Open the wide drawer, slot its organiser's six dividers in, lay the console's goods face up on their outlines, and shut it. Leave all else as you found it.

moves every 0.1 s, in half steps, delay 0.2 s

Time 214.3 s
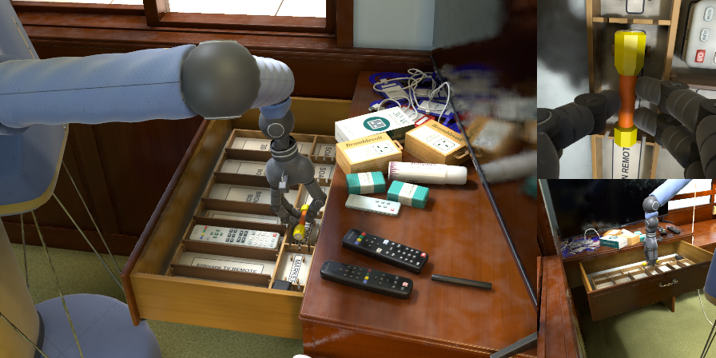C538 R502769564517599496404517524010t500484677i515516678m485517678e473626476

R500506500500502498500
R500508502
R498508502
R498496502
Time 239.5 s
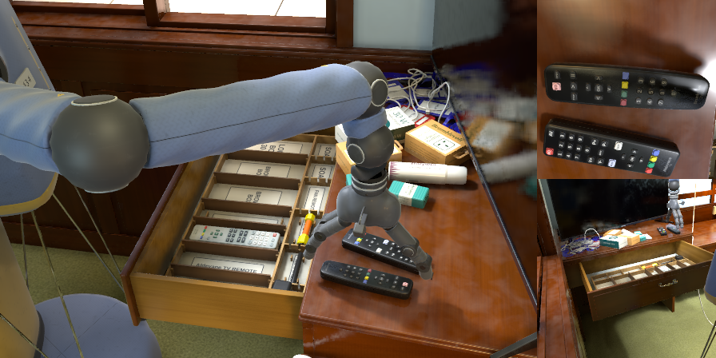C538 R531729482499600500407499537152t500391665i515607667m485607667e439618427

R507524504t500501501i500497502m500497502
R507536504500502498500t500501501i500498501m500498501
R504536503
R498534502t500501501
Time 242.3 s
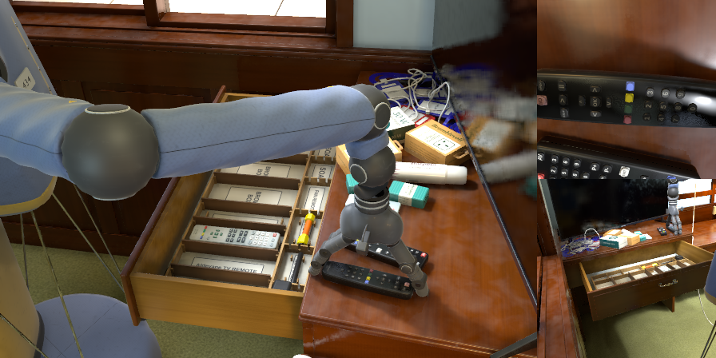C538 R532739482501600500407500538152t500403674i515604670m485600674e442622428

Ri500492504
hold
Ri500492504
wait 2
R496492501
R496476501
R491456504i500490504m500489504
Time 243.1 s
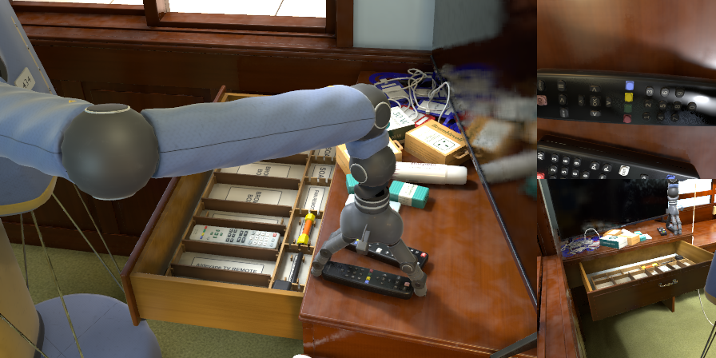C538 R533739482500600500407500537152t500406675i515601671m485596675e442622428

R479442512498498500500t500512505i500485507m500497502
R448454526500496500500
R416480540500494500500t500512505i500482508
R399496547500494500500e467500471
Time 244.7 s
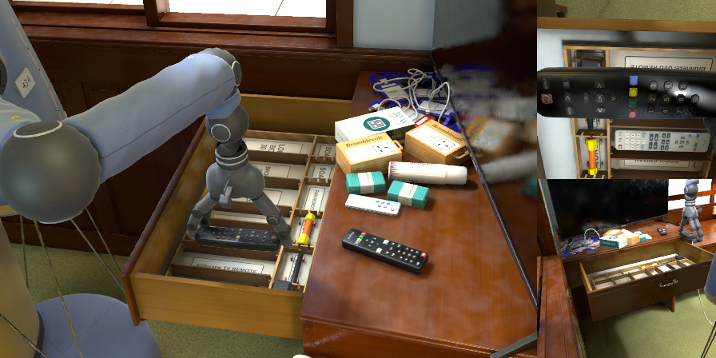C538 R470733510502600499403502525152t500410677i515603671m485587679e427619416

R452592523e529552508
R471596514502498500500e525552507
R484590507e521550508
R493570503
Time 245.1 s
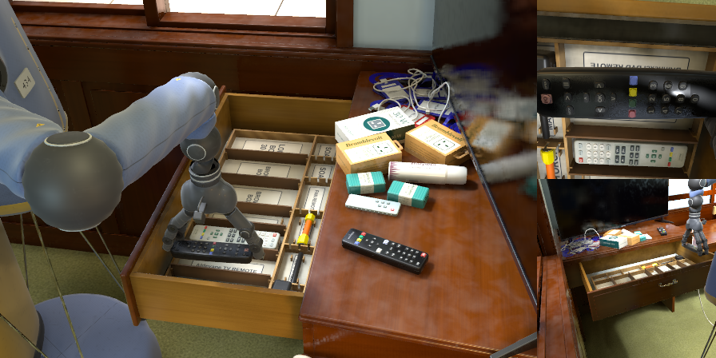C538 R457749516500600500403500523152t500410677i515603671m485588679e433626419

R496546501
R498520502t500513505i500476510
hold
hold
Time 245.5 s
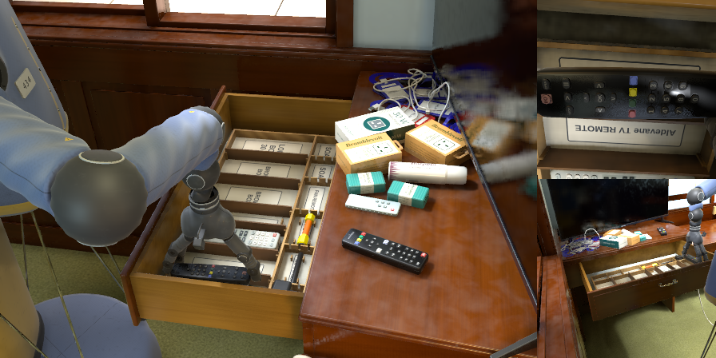C538 R455765517500600500402500522152t500410677i515603671m485588679e437634421

hold
R500498502
R500502502498500500500
R502506502
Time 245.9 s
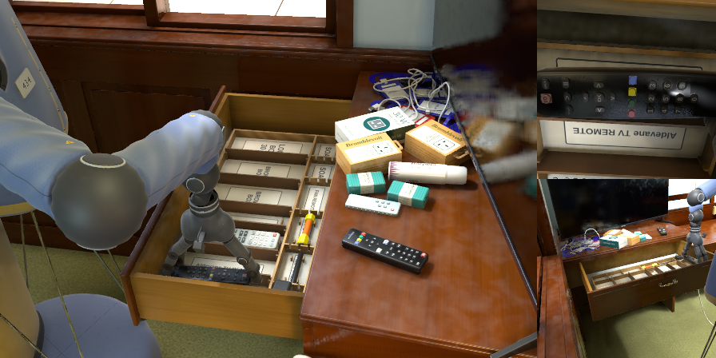C538 R455766517500600500402500522152t500409677i515602671m485587679e437635421

R501506504
R499506504
R497508504
R498508502
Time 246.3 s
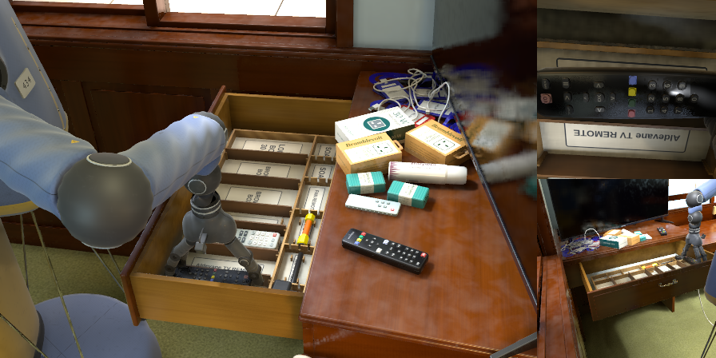C538 R455768518500600500402500522152t500409677i515602671m485587679e439636422

R498508502
R498508502
R500508502
R500508502
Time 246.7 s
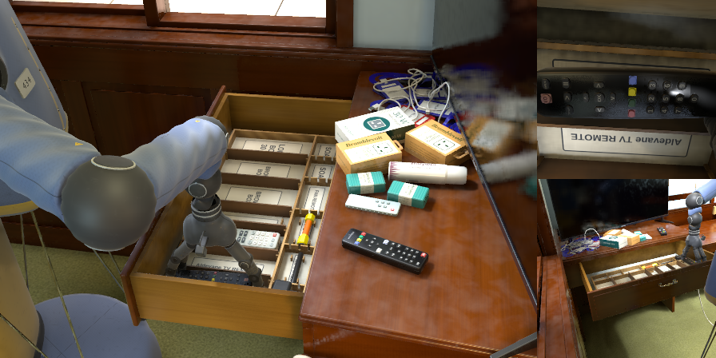C538 R455770518500600500402500522152t500409677i515602671m485587679e439637422

R498508502
R498508502
R498508502
R498508502e495520493
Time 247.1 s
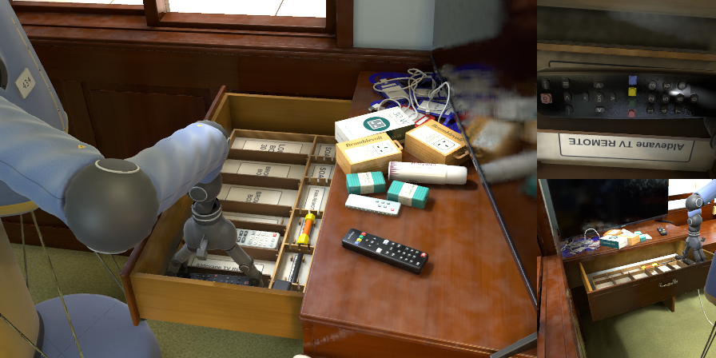C538 R455773518500600500402500522152t500409677i515602671m485587679e440639422

R498506502t500515505i500476509e491528486
R500506502e492532490
R500508502
R498508502
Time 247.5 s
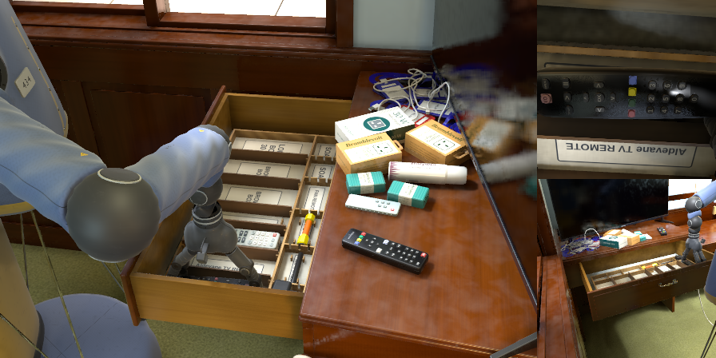C538 R455774518500600500402500522152t500409677i515602671m485587679e440642422

R498506502
R498508502
R498508502
R500506502t500516505i500478509
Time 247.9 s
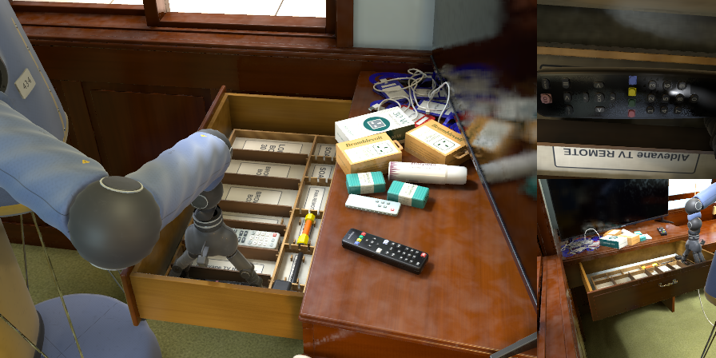C538 R455777518500600500402500522152t500409677i515602671m485587679e440646422

R498496502
R498494502
Rt500515505i500476510
hold
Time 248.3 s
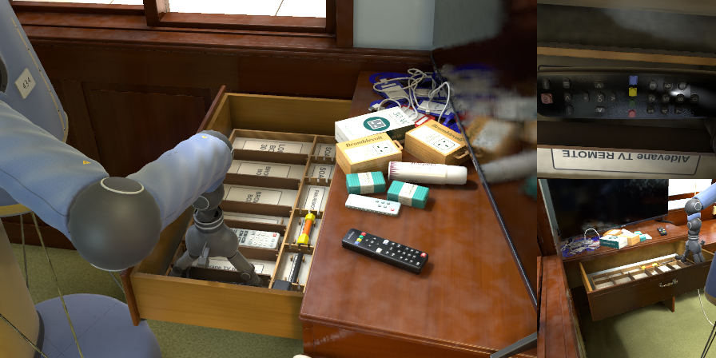C538 R455777518500600500402500522152t500410677i515603671m485588679e440646422

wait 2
R500498502500502500500t500507503i500488506
R498496502t500501500i500499500
Rt500499500i500501499m500502499
R496496501t500498499i500503498m500503498
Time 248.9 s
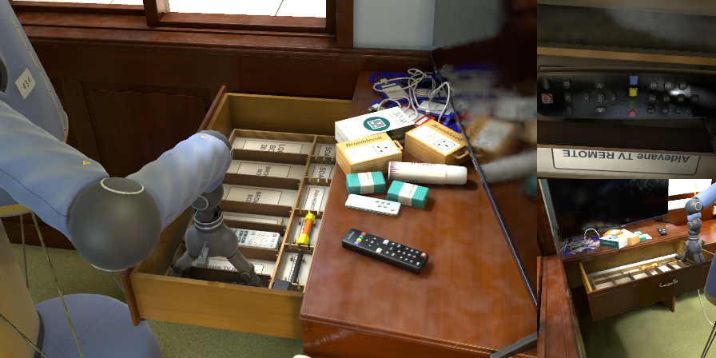C538 R455777518500600500402500522152t500410677i515603671m485588679e440646422

R493496503t500496498i500503497m500505497
R493492503t500489493i500507494m500511494
R495480503t500488493i500504496m500512493
R498468502i500501499
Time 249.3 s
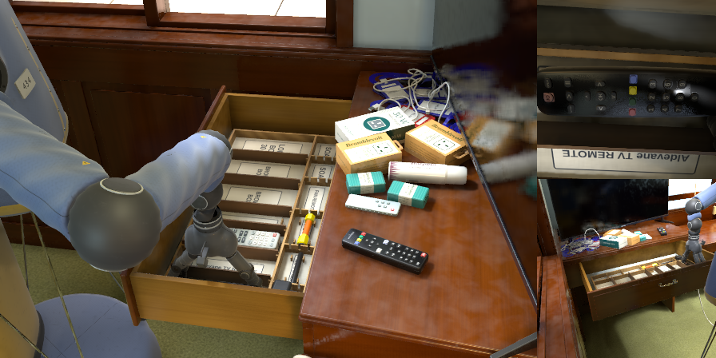C538 R454777518500600500403500522152t500406675i515606668m485592677e440646421

R496460501
R498454502i500498501
R498438502i500496503e484466491
R499416504i500495504e478454485
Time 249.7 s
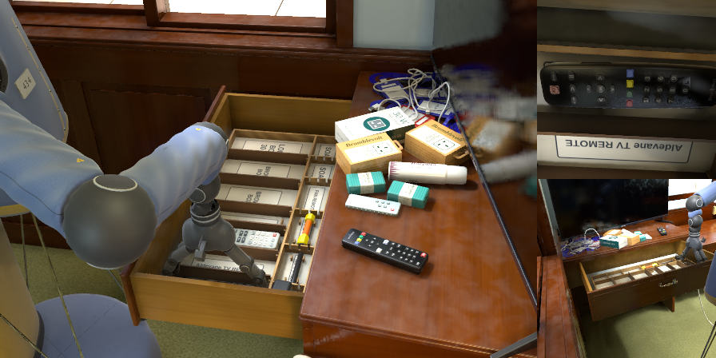C538 R454772518500600500403500522152t500396669i515608666m485602671e438643420

R499398504e474448487
R502390500500502500500t500499499i500499501m500502499e468448485
R519390498500504500500e468446487
R540396496500504502500
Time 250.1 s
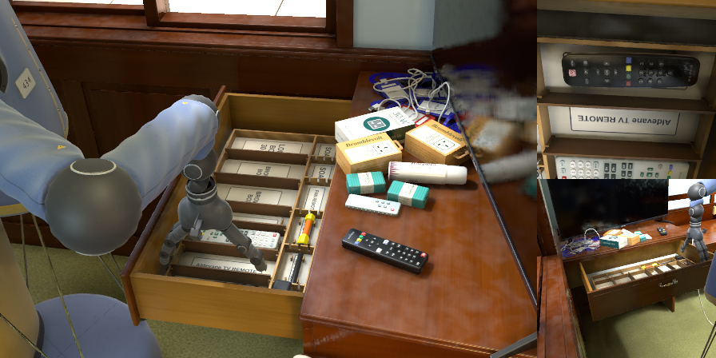C538 R454753518501600500403501523152t500395669i515604670m485602671e433631418

R568418489498506502500m500501499
R591444484498510502500e496460507
R606468481500512500500e503458517
R610480480500512498500e510470520
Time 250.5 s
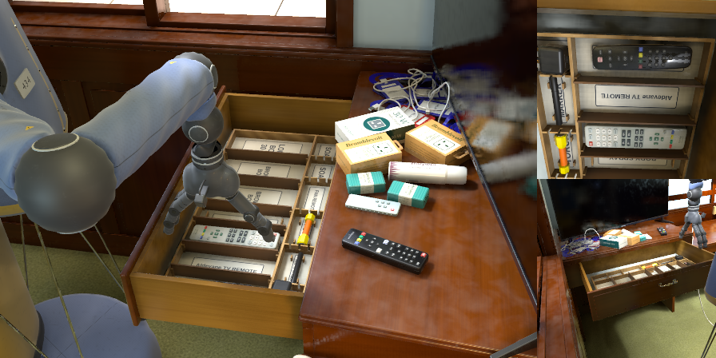C538 R464734516500600500404500527152t500394668i515604670m485604670e430622418

R611488478498512498500e520490520
R613492476498512498500e526496524
R613492478498512498500
R611492478498512498500
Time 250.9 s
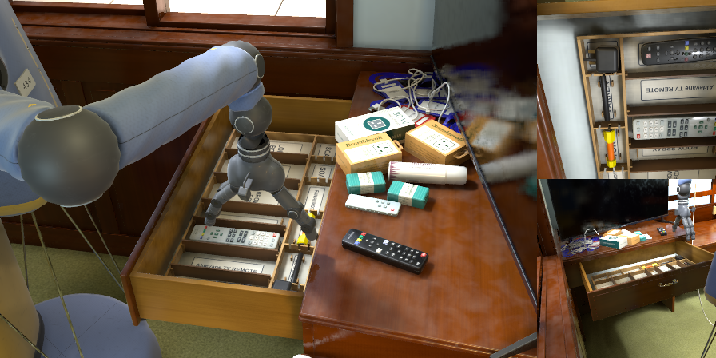C538 R488731512499600500406499535152t500394668i515604670m485604669e434617423

R611492478498512498500
R613492476498512498500e538500536
R613492478499510496500e539498541
R610490480499510496500e541496547
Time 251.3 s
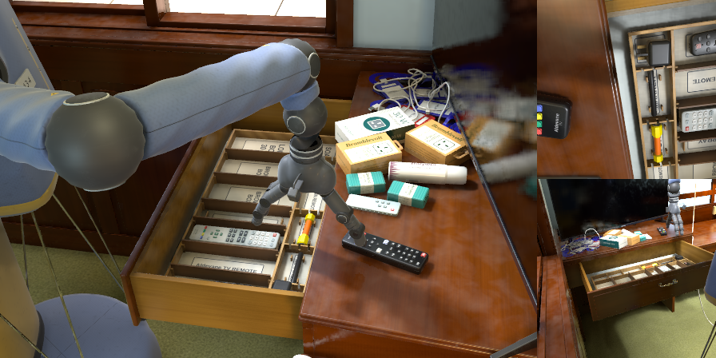C538 R511729507499600501410499543152t500394668i515604670m485604669e441616430

R606492479499512496500
R600492480498510498500
R571498484498508498500
R542504492496506497500
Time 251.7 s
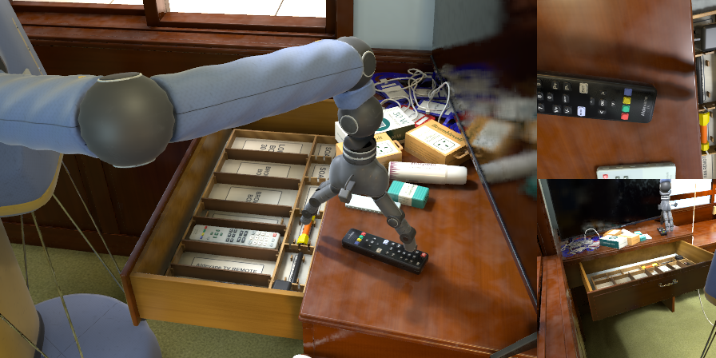C538 R534728502499600501413499550152t500394668i515604670m485604669e450616440

R517504497
hold
R498498502500500498500
hold
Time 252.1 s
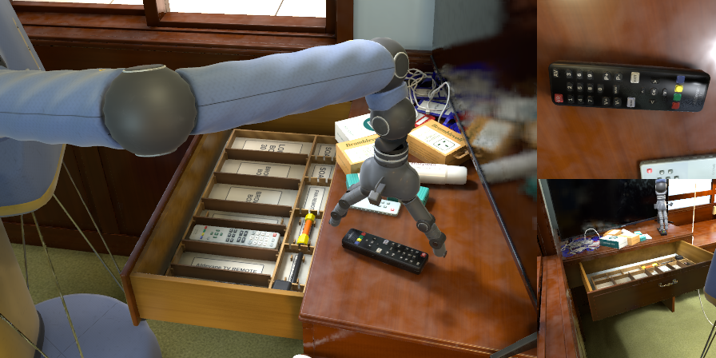C538 R542729500499600500415500553152t500394668i515604670m485604669e452617443

R497500504i500499500
R492510509t500504502i500496502m500497502
R487522514500498498500t500501500i500499500m500499500
R487534514t500505503i500497502m500496502
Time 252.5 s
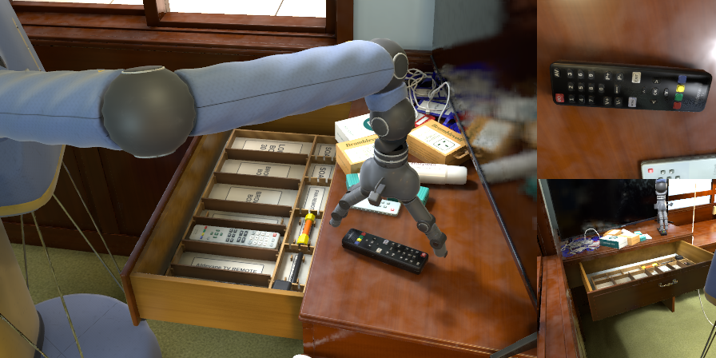C538 R542729501500600500415500553152t500394668i515604670m485604669e452617443

R492538511500498498500t500509505i500493504m500493504
R494536507t500513507i500490505m500490505e509520504
R497530504e509514506
R498516502t500492496i500506497m500506497e507514504
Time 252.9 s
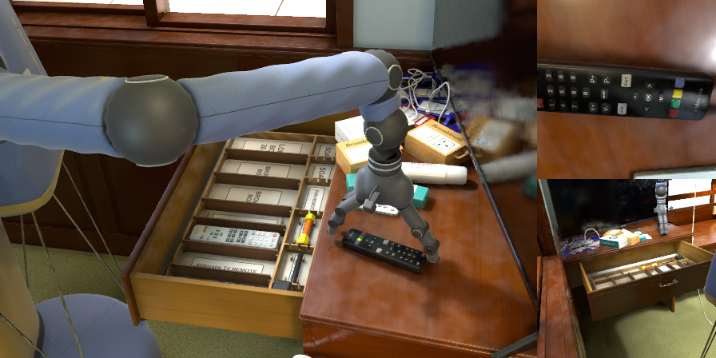C538 R540736503501600500414501552152t500399671i515600672m485601671e453620442

R498508502500500500500t500488494i500508496m500508496e505510503
Rt500493497i500506498m500501501e504510501
Ri500502499m500497502
Rm500495503
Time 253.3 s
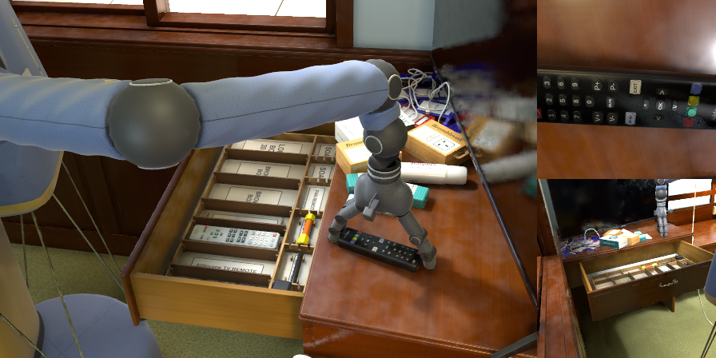C538 R540740503500600501414500552152t500398671i515601671m485601672e454621443

Rt500502501m500493504
hold
hold
Rm500492504
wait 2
Rm500492504
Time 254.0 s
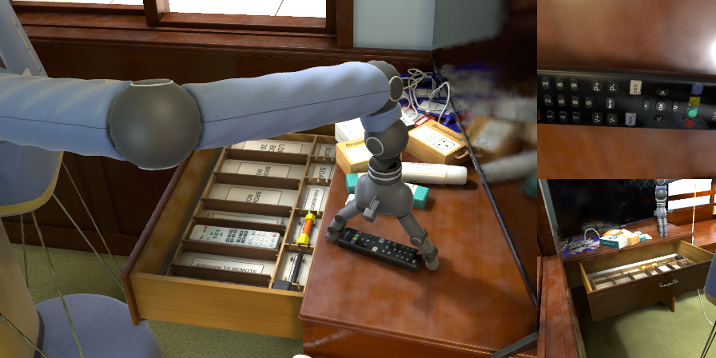C538 R540740503500600501414499552152t500397670i515603670m485601672e454622443

R498502500
hold
Rt500502501m500496502
Rt500508504i500496502m500492504
Rt500513506i500492504m500487505
Rt500517508i500489506m500484507
Ri500490504
Ri500492503m500487505
Rt500511504i500493503m500488505
hold
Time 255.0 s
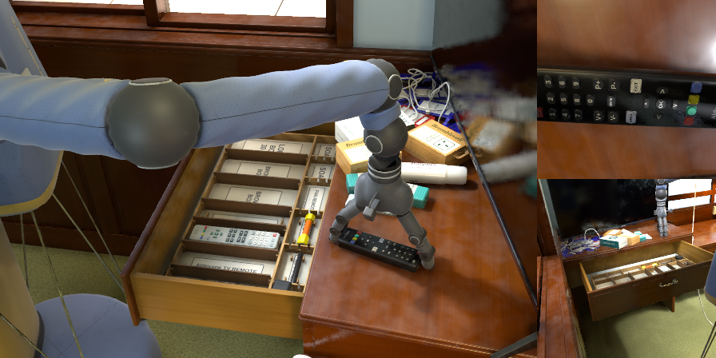C538 R540739503501600501414500552152t500406674i515596674m485595675e454621443

Rt500511504m500487505
R496500499t500511505i500492504m500486506
R496488501
R494470501t500512505i500490504m500486505
R491450504498498500500
R469446514500494500500t500514505m500488505
R437464528500492500500
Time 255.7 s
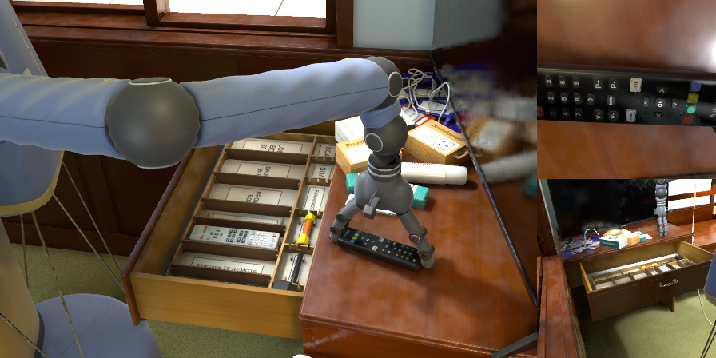C538 R540736503500600501414500551152t500406675i515595675m485592677e452619442

R411486537500490500500e475494472
R399496543500490500500e475496472
R397498544500490502500e477496475
R399498545500490502500
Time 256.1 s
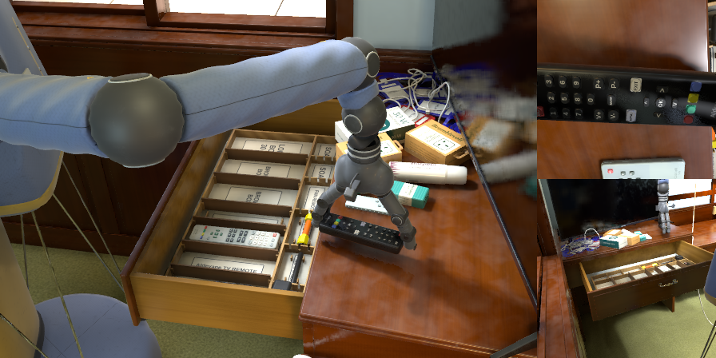C538 R529730507501600500412501547152t500406675i515595675m485593677e448617438

R399500545502490502500
R399498545502490502500
R397498544502490502500e488498489
R397498542499490504500
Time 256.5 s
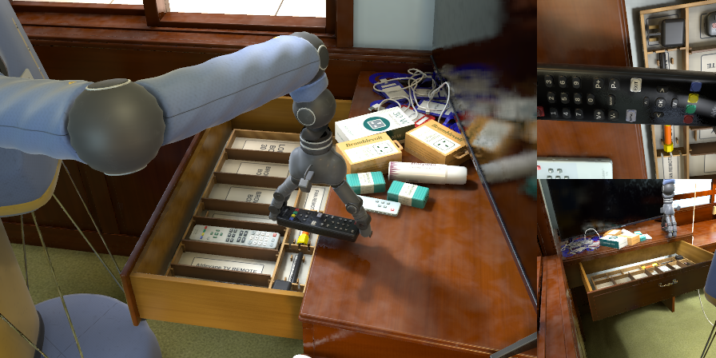C538 R509730516502600500409502540152t500406675i515595675m485593677e443616432

R397500542499488504500
R399502545502488502500
R399508543502490502500e502504502
R401518543502490502500e508502510
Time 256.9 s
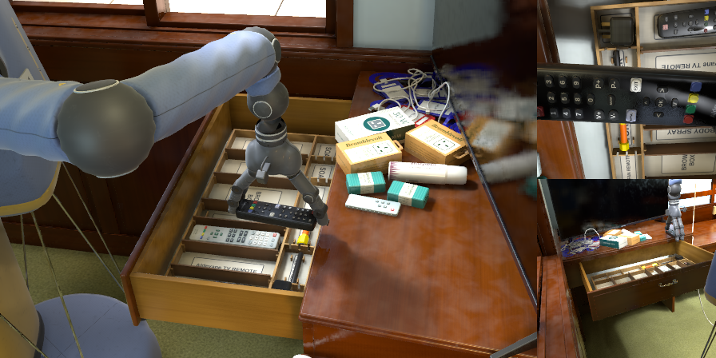C538 R485731525502600500405502532152t500406675i515595675m485593677e441615431

R408536540500490502500
R417554536500492502500
R433574529501494504500i500490504m500489504
R451588523502494502500e532554515
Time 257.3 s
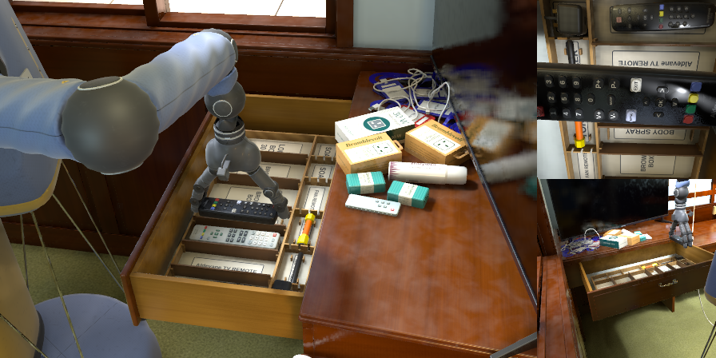C538 R466736533502600500403502525152t500406675i515595675m485593677e445617434

R469592514e529556516
R482588507500498500500
R491574504
R496554501
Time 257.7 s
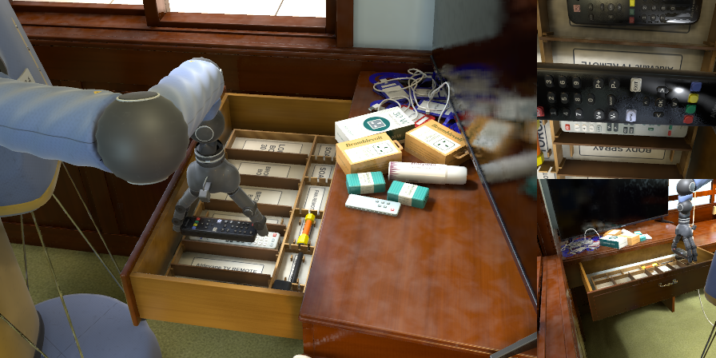C538 R458753537501600500402501522152t500406675i515595675m485593677e451625438

R498530502
R498510502
hold
hold
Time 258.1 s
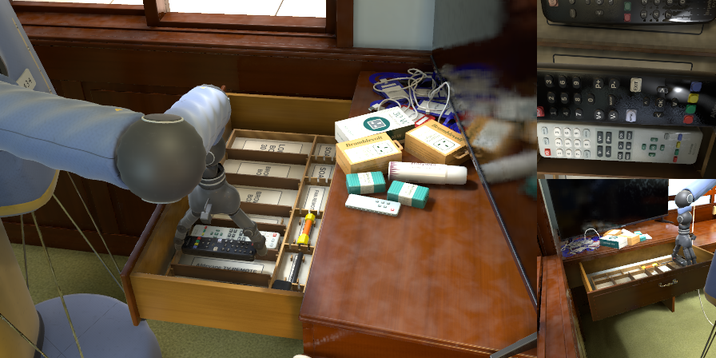C538 R457765537501600500402501522152t500406675i515595675m485593677e455634440

hold
R505508497
R509522494500500502500
R507532495e501522496
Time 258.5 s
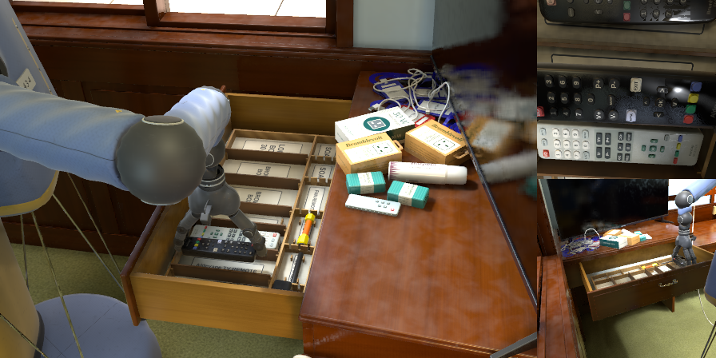C538 R457766537501600500402501522152t500406675i515595675m485593677e454635439

R502534498e504522501
R498532502e504524501
R498528502e502524498
R498520502e500518498
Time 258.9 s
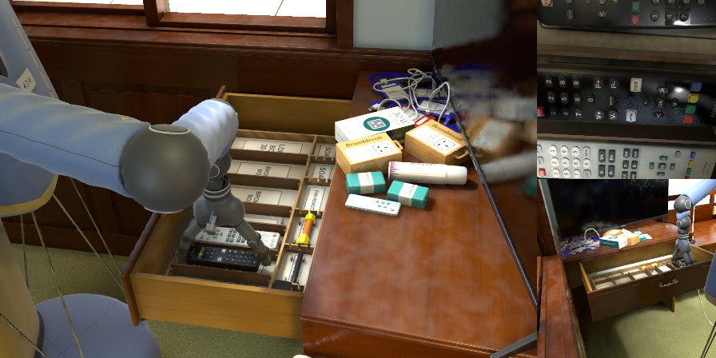C538 R458773537500600500402500522152t500406675i515595675m485593677e455638440

R498510502
R498504502
Ri500489505m500490504
hold
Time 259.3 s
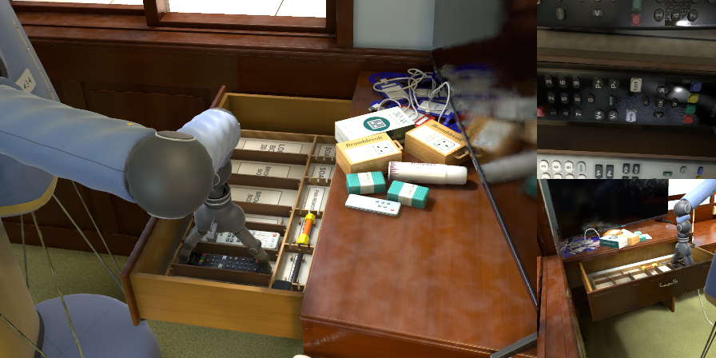C538 R458777537500600500402500522152t500406675i515595675m485593677e456641441

hold
Rt500507503i500494502m500495502
Rt500499500i500500499m500499500
Rt500499500i500501499m500501499
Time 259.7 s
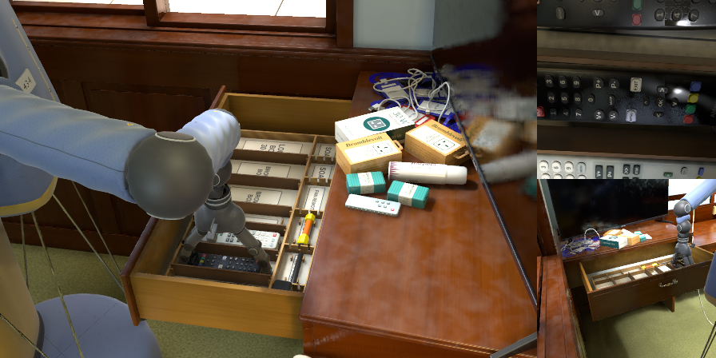C538 R458777537500600500402500522152t500406675i515595675m485593677e456641441

Rt500498499i500503498m500503498
Rt500497498i500504497m500505497
Rm500504498
Rt500495497i500501499m500502499
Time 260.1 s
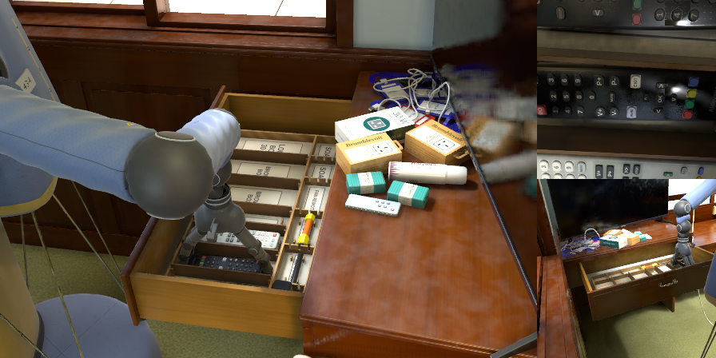C538 R458777537500600500402500522152t500404674i515598673m485596675e456641440

Rt500497499i500500501
Rt500499500i500498503
hold
R498490502
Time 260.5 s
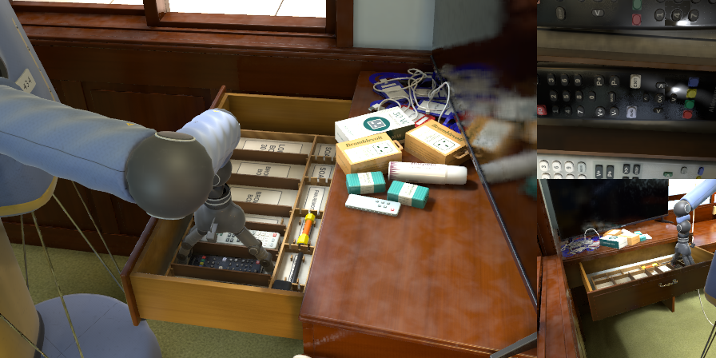C538 R458777537500600500402500522152t500399672i515599672m485598674e456641440

R498476502t500501500
R498464502
R498458502
R500446502
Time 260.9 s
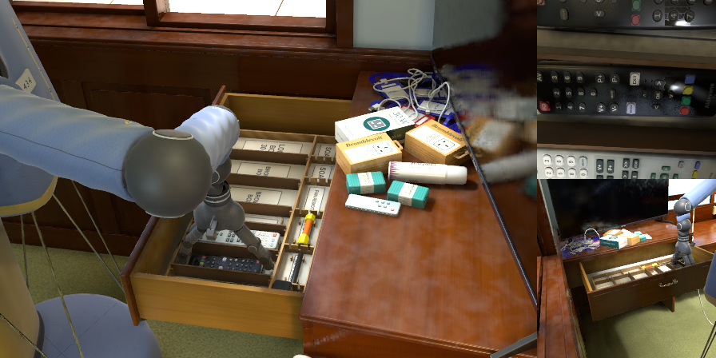C538 R458774536500600500402500522152t500401672i515598674m485598674e456640440

R500428502e482454488
R501408504500498500500e478440489
R507394506e474434489
R525396515500494500500t500507504i500491503m500492504e482440500
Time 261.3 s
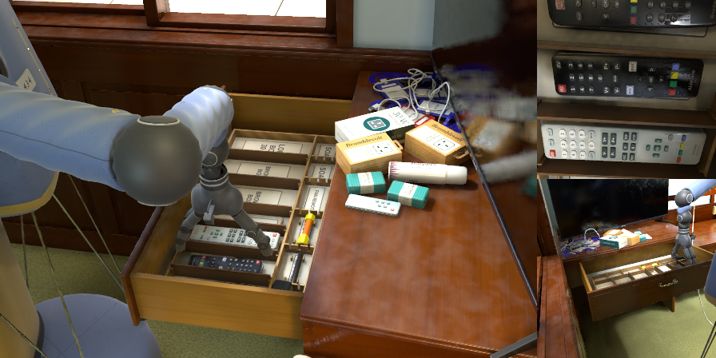C538 R458759537500600501402500521152t500401672i515597674m485598674e452630438

R550408526498490502500t500511504i500487503m500488504e497446514
R574426538498486502500i500489503e512454533
R589446543500484500500t500504501m500501500e519466545
R595458546500484500500t500498500i500495501m500502500e526474550
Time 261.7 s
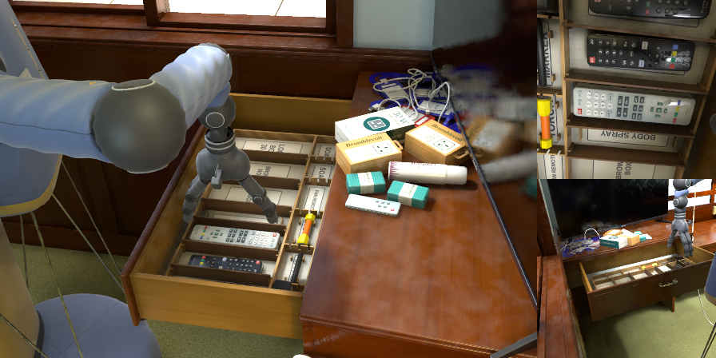C538 R465742540500600500401500517152t500409676i515588677m485589677e450620439

R597462546500484498500t500493498i500499500m500497500e528478553
R599462547498484498500t500502500m500494501
R597462546498484498500t500504502i500500501m500497502
R596464548500484498500t500510503i500496502m500497502
